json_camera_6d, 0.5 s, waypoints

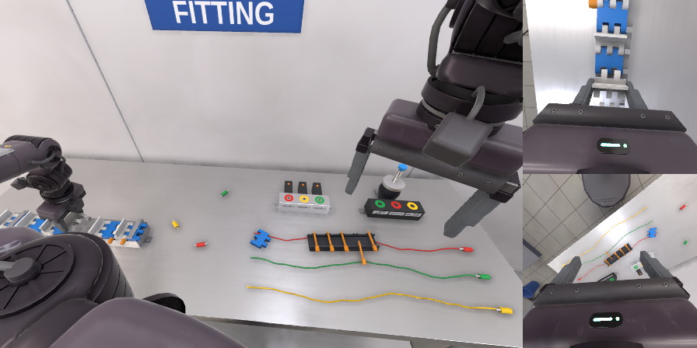R 178 38 290, 0 73 69, -82 -39 41, 110. L -590 141 697, -32 67 67, 11 -68 72, 56. Base. Camera 671, 0 -73 -69
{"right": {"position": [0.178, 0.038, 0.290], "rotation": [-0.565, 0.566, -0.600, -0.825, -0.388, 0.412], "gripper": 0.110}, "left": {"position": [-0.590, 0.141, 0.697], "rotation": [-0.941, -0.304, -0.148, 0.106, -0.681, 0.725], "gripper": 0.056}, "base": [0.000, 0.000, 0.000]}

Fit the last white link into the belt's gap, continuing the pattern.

{"right": {"position": [0.179, 0.038, 0.291], "rotation": [-0.566, 0.565, -0.600, -0.825, -0.388, 0.411], "gripper": 0.110}, "left": {"position": [-0.594, 0.151, 0.705], "rotation": [-0.942, -0.293, -0.163, 0.088, -0.685, 0.724], "gripper": 0.047}, "base": [0.000, 0.000, -0.001]}
